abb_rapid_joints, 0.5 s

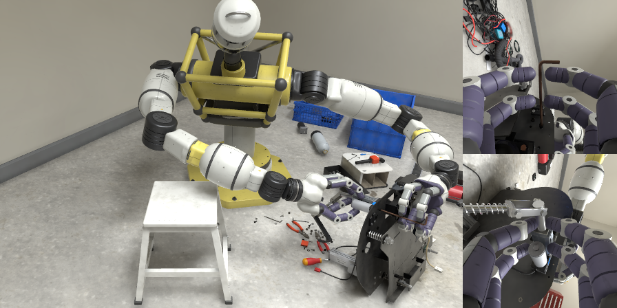R joints 113 -13 -106 69 -6 29 74, 600 532 347, -36 89 -29, -33 17 93, 12, tips 29 -15 234, 29 22 234, -29 28 234, -29 -32 234. L joints 163 118 -138 106 -33 37 -90, 750 700 387, 84 -54 -12, 2 -20 98, 15, tips 30 20 210, 29 -20 210, -29 -20 210, -29 20 211. Torso joints 12. Camera 1892 290 1221, -86 -15 -49, -18 98 2
T_ROB_R: MoveAbsJ [112.6,-12.6,-105.9,68.8,-6.2,29.1,74.5], vmax, fine, tool0;
T_ROB_R: g_MoveTo 11.9;
T_ROB_R: Set_thumb [28.9,-15.2,233.8];
T_ROB_R: Set_index [29.5,22.3,234.4];
T_ROB_R: Set_middle [-29.5,27.8,234.1];
T_ROB_R: Set_ring [-29.5,-31.6,234.0];
T_ROB_L: MoveAbsJ [163.4,118.3,-138.4,105.8,-32.6,36.9,-90.0], vmax, fine, tool0;
T_ROB_L: g_MoveTo 15.0;
T_ROB_L: Set_thumb [29.7,20.5,210.3];
T_ROB_L: Set_index [29.5,-20.1,210.3];
T_ROB_L: Set_middle [-29.5,-20.4,210.4];
T_ROB_L: Set_ring [-29.5,20.3,210.6];
Set_torso [12.4];

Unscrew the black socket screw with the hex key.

T_ROB_R: MoveAbsJ [113.6,-13.0,-106.5,68.3,-6.2,30.0,75.3], vmax, fine, tool0;
T_ROB_R: g_MoveTo 0.3;
T_ROB_R: Set_thumb [29.4,5.2,224.7];
T_ROB_R: Set_index [30.5,-22.6,207.5];
T_ROB_R: Set_middle [-30.5,-4.3,222.1];
T_ROB_R: Set_ring [-30.5,5.4,219.0];
T_ROB_L: MoveAbsJ [163.2,118.2,-138.3,105.8,-32.7,36.8,-89.8], vmax, fine, tool0;
T_ROB_L: g_MoveTo 0.1;
T_ROB_L: Set_thumb [29.7,12.6,210.3];
T_ROB_L: Set_index [29.5,-10.5,210.3];
T_ROB_L: Set_middle [-29.5,-10.8,210.4];
T_ROB_L: Set_ring [-29.5,10.9,210.7];
